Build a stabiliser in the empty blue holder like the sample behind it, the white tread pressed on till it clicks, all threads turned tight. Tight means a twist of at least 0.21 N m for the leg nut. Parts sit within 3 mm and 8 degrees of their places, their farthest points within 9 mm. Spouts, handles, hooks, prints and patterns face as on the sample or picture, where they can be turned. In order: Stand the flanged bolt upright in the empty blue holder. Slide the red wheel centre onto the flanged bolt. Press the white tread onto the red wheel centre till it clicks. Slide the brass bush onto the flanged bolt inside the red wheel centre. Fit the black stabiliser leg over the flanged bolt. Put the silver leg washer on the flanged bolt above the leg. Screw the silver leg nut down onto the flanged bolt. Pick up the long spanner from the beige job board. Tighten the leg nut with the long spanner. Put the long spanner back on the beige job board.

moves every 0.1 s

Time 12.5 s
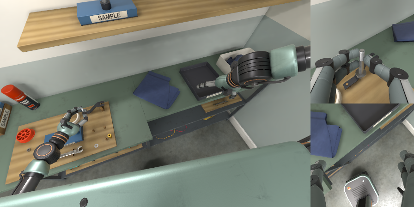C558 R569609335504591541596507474126t500425646i512574647m488574647e619505280 L402642327512522597594528482005t500510645i512489646m488488647e399607194

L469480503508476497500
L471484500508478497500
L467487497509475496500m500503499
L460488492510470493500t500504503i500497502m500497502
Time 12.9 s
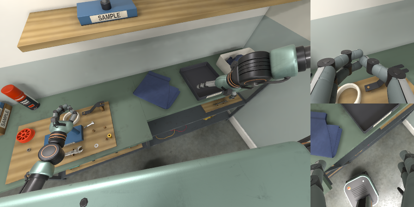C558 R569609335504591541596507474126t500425646i512574647m488574647e619505280 L390636327482512598596523514000t500503643i512493644m488493645e403609193

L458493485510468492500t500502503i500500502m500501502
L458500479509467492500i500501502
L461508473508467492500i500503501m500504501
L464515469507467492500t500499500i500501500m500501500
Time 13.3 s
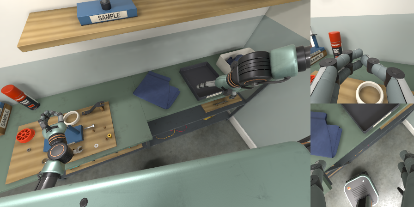C558 R569609335504591541596507474126t500425646i512574647m488574647e619505280 L369636316436505577577506564000t500506646i512494647m488494647e412615194

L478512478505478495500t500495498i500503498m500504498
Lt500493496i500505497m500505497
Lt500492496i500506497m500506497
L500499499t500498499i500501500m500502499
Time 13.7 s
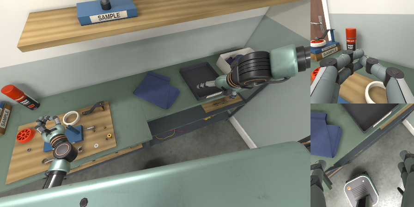C558 R569609335504591541596507474126t500425646i512574647m488574647e619505280 L365639312427504568568502573000t500503644i512495645m488496646e417617196

Lm500501500
hold
L501497504501505501500t500501500i500499500m500499500
L502493512502513502500t500511501i500490501m500490501
L503492520501522503500t500520501i500482501m500482501
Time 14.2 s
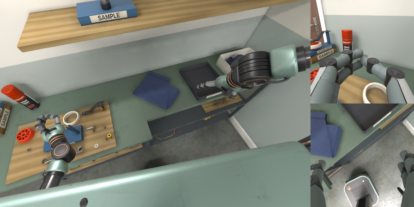C558 R569609335504591541596507474126t500425646i512574647m488574647e619505280 L366637315433502574574502567000t500507645i512492646m488493646e413616195

L505493524500530504500t500521500i500481500m500481500
L506496522496532503500t500514500
L507499517492529502500
L508498515489527502500
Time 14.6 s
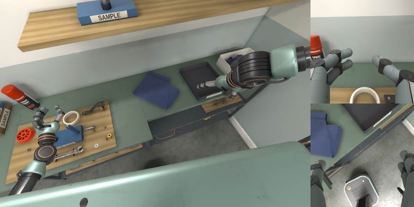C558 R569609335504591541596507474126t500425646i512574647m488574647e619505280 L370636325469505595595508530035t500527646i512474646m488475647e396605195

L509498516483525499500
L512497519478523495500
L513497516480517492500
L510498511485508492500
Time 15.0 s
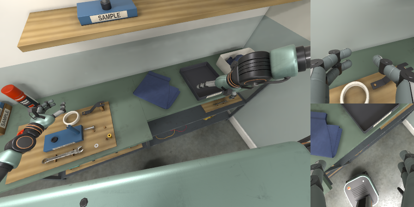C558 R569609335504591541596507474126t500425646i512574647m488574647e619505280 L375636333502532595600505496037t500527646i512473646m488474647e381592202

L508500506488503493500
L507499505489501493500
L508500505489501492500
L511501506487496490500
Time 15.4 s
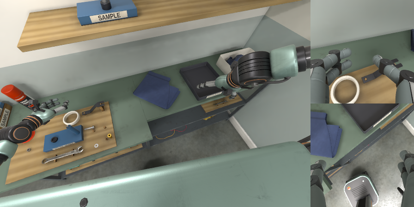C558 R569609335504591541596507474126t500425646i512574647m488574647e619505280 L378637335509547588600493493037t500527646i512473646m488474647e379593206

L514502506484490488500
L515502504485484487500
L515502501486479486500
L515503498489475486500
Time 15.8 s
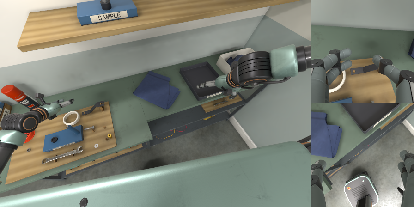C558 R569609335504591541596507474126t500425646i512574647m488574647e619505279 L383639337502564577595475518037t500527646i512473646m488474647e385601212

L516503497490472485500
L515504495491471484500
L515505493490471483500
L517508491486472483500
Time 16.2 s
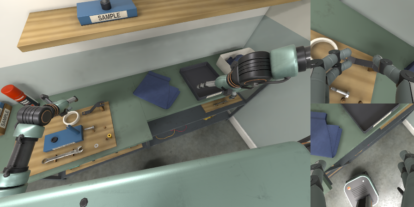C558 R569609335504591541596507474126t500425646i512574647m488574647e619505280 L389640336489573567575462554037t500527646i512473646m488474647e397612219

L517510489482475482500
L517513485479478482500
L517516482476480483500
L516521480473482484500
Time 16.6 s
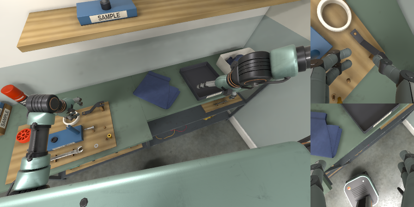C558 R569609335504591541596507474126t500425646i512574647m488574647e619505279 L396646330491591541541466585037t500527646i512473646m488474647e407618232

L514527479471483485500
L509532482474487488500
L504533486478490490500
L497528491487494494500
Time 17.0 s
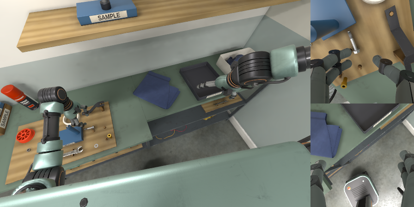C558 R569609335504591541596507474126t500425646i512574647m488574647e619505279 L401660321507600499514500599037t500527646i512473646m488474647e413618245

L493520494
L494510496
hold
L499499499500500500500
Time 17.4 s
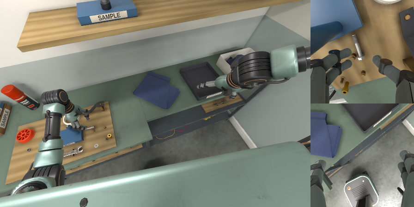C558 R569609335504591541596507474126t500425646i512574647m488574647e620505279 L400666320509599496512503599037t500527646i512473646m488474647e412618245

L500499500
hold
hold
hold
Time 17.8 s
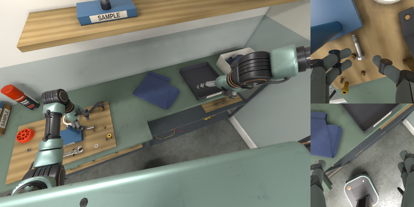C558 R569609335504591541596507474126t500425646i512574647m488574647e619505279 L400666320509599495512504599037t500527646i512473646m488474647e412618245

L500505497500497500500
L499512495499494500500
L499516493498493500500
L499516493498493500500
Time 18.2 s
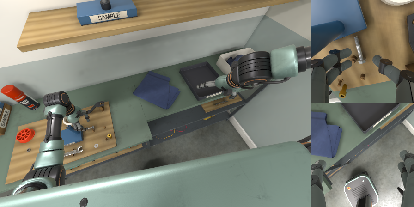C558 R569609335504591541596507474126t500425646i512574647m488574647e619505279 L399670318510599494505505600037t500527646i512473646m488474647e413618244

L499517494499495500500
L500518496
L501514498500499501500
L501509498
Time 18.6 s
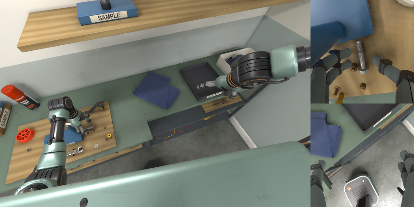C558 R569609335504591541596507474126t500425646i512574647m488574647e619505279 L399677317510599493500507600037t500527646i512473646m488474647e414619244

L500503499500500500500
hold
hold
L500501498
Lt500496500i500504500m500504500
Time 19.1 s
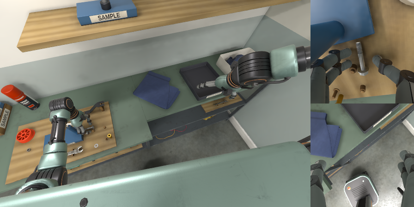C558 R569609335504591541596507474126t500425646i512574647m488574647e619505279 L399678317509599494500506600037t500527645i512473646m488474647e414619244

Lt500495500m500505500
Li500505500m500505500
Lt500495500i500504500m500505500
Lt500495500i500504500m500505500
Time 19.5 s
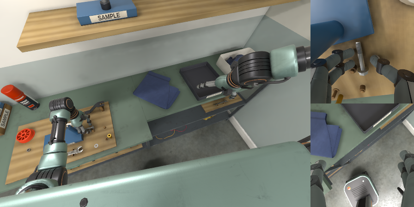C558 R569609335504591541596507474126t500425646i512574647m488574647e619505279 L399678317509599494500506600027t500523645i512478646m488479647e414619243

Lt500495500i500504500m500505500
Lt500495500i500504500m500505500
Lt500495500i500504500m500505500
Lt500495500i500504500m500505500
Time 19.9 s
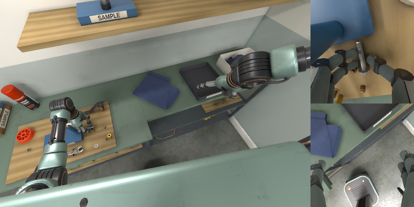C558 R569609335504591541596507474126t500425646i512574647m488574647e619505279 L400678317509599494500506600016t500517645i512483646m488485647e414619243

Lt500495500i500504500m500505500
Lt500495500i500504500m500505500
Lt500495500i500505500m500505500
Lt500495500i500505500m500505500
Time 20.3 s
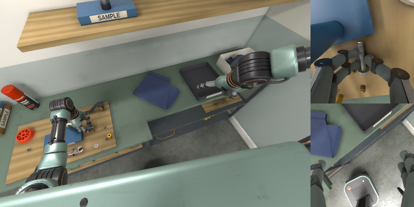C558 R569609335504591541596507474126t500425646i512574647m488574647e619505279 L400678317509599494500506600007t500512646i512487647m488490647e414619243

Lt500499499i500501499m500501499
Lt500496498i500503499m500503498
Lt500492496i500505497m500506497
Lt500491496
Li500506498
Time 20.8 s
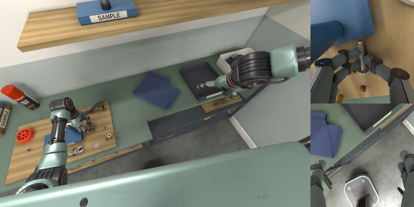C558 R569609335504591541596507474126t500425646i512574647m488574647e619505279 L400679317509599493500507600005t500511645i512488646m488491646e414619243

Lm500507497
hold
hold
L499494501
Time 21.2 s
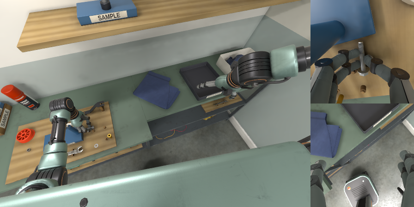C558 R569609335504591541596507474126t500425646i512574647m488574647e619505279 L400679317509599493500507600005t500511645i512488646m488491646e414619244

L500489504
L503485507
L506484508
L503483510503501501500
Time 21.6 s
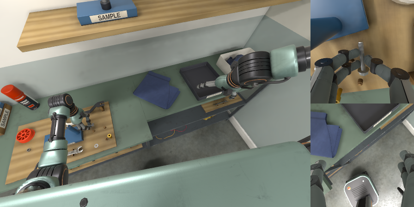C558 R569609335504591541596507474126t500425646i512574647m488574647e619505279 L401673319509599493500507600005t500511645i512488646m488491646e415618246

L497484513507503503500
L486485518514506506500
L477487522519508509500
L471490522522511512500
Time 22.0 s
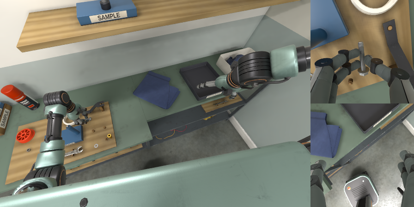C558 R569609335504591541596507474126t500425646i512574647m488574647e619505279 L395668328501599511508489599005t500511645i512488646m488491646e412618244

L469492520523513514500
L470493517523515515500
L472493513522515515500
L472494510521516517500
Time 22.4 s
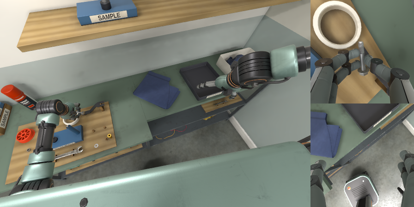C558 R569609335504591541596507474126t500425646i512574647m488574647e619505279 L382665336486589543533463587004t500511645i512488646m488491646e407618233

L472495506519516518500
L473495502518516519500
L473496499517516520500
L475496495517515521500
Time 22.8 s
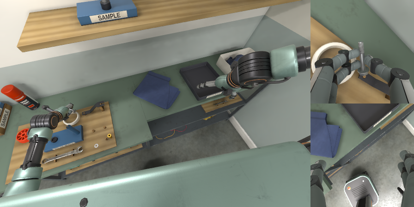C558 R569609335504591541596507474126t500425646i512574647m488574647e619505279 L372663339479572566559456567004t500511645i512488646m488491646e400615221

L477496490516515522500
L480497483516514522500
L482497478516514523500
L484497471516513525500
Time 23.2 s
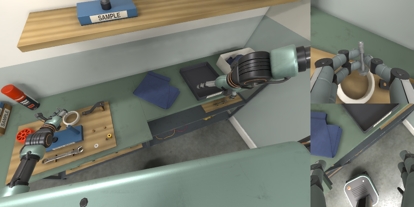C558 R569609335504591541596507474126t500425646i512574647m488574647e619505279 L361661333476543587587470539004t500511645i512488646m488491646e396610209

L486498465517511526500
L491500454518509526500
L495501445519506526500
L499502441516503523500
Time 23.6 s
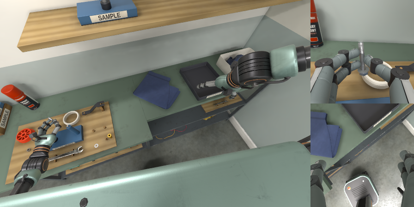C558 R569609335504591541596507474126t500425646i512574647m488574647e619505280 L357661314478511597598500522004t500511645i512488646m488491646e397608199

L504504445512501518500
L505507457508500512500
L505508472504499506500
L503504487
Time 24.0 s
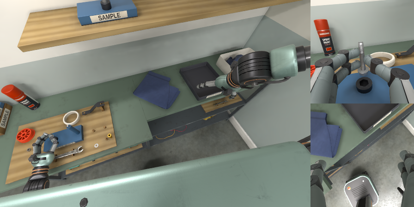C558 R569609335504591541596507474126t500425646i512574647m488574647e619505280 L358663296478496597596516522004t500511645i512488646m488491646e401608193

L501501495501499500500
Lt500493497i500506497
hold
hold
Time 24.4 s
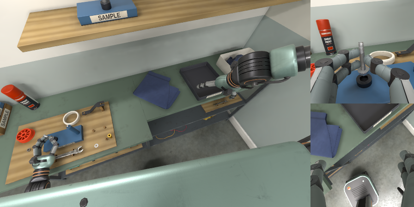C558 R569609335504591541596507474126t500425646i512574647m488574647e619505280 L358664295477495597596516523004t500511645i512488646m488491646e402608193

L501500499500499500500
L501501499500497500500
L501502500500496500500
L500502500500496500500
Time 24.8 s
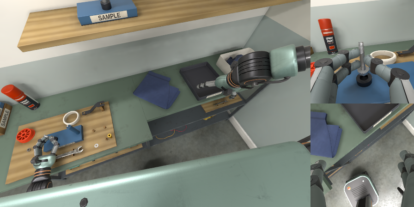C558 R569609335504591541596507474126t500425646i512574647m488574647e619505280 L359665295474495596595516527004t500511645i512488646m488491646e403609193

L500502499500496500500
L501503499500497500500
L501504499500497500500
L500505499
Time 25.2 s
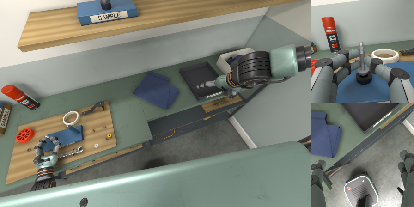C558 R569609335504591541596507474126t500425646i512574647m488574647e619505280 L358666295469496595594516531004t500511645i512488646m488491646e405611193

L500506499
L500505500
L500503499500499500500
hold
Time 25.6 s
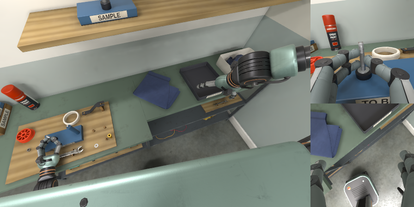C558 R569609335504591541596507474126t500425646i512574647m488574647e619505280 L358669295468495595593516532004t500511645i512488646m488491646e406612195

hold
hold
Lt500497499i500503499m500504499
Lt500500499i500500501m500501500
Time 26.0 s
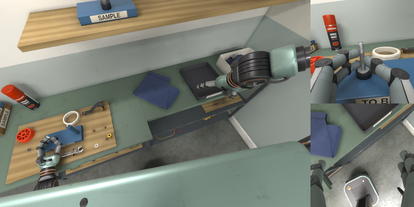C558 R569609335504591541596507474126t500425646i512574647m488574647e619505280 L358669295468496594593516533004t500511645i512488646m488491646e406612195

Lt500501500i500498500m500498500
Lt500503500i500497500m500497500
Lt500504500i500496499m500496499
Lt500506500i500494500m500492500
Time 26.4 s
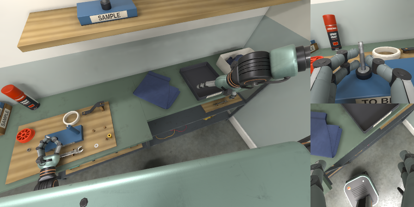C558 R569609335504591541596507474126t500425646i512574647m488574647e619505280 L358669295468496595593516533011t500514645i512485646m488488646e406612195

Lt500505500i500497500
Li500498501
Lt500502500
hold
Lt500501501
hold
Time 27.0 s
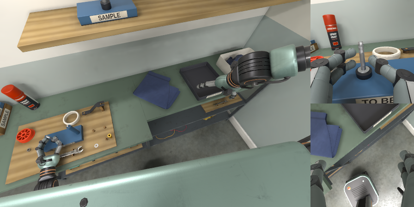C558 R569609335504591541596507474126t500425646i512574647m488574647e619505280 L358669295468496594593516533022t500520646i512481647m488481647e406612195

hold
L503495493500501500500t500508500i500491500m500491500
L504489487500502501500t500517500i500483500m500483500
L502478489498507504500t500524500i500476500m500476500
L498469498494513506500t500525500i500475500m500475500
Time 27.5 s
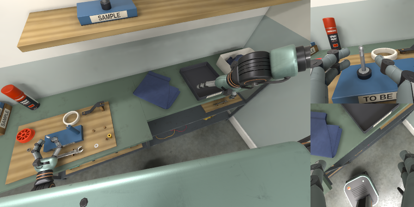C558 R569609335504591541596507474126t500425646i512574647m488574647e619505280 L359666292470496595594517530044t500531646i512470647m488470647e403607189

L493467511487518507500
L489470522480520507500
L487477527474518509500
L485485527471513510500
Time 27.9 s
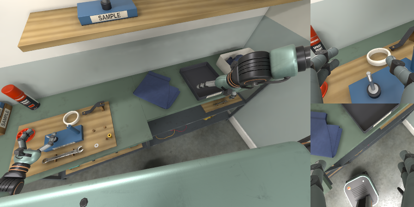C558 R569609335504591541596507474126t500425646i512574647m488574647e619505280 L356653300498522597595532495085t500552646i512450647m488450647e380584191

L482493526473503505500
L478496526475492500500
L474500521482480495500
L470502516487472491500
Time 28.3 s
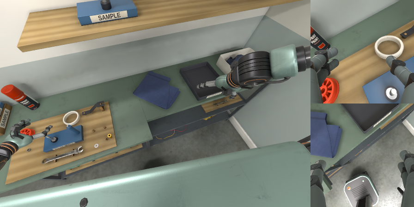C558 R569609335504591541596507474126t500425646i512574647m488574647e619505279 L346652310490555583595529493086t500552646i512449647m488449647e370571201

L470506509491469488500
L468508504492467487500
L468509499491467487500
L468509495490467487500
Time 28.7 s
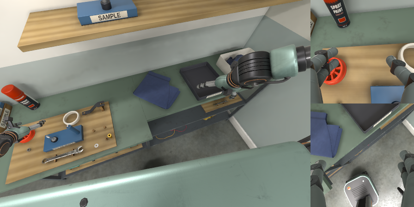C558 R569609335504591541596507474126t500425646i512574647m488574647e619505280 L334655312469567567594514530086t500552646i512449647m488449647e374583205

L470509490491468487500
L472510485491468486500
L474511482492470487500
L478511482493473488500
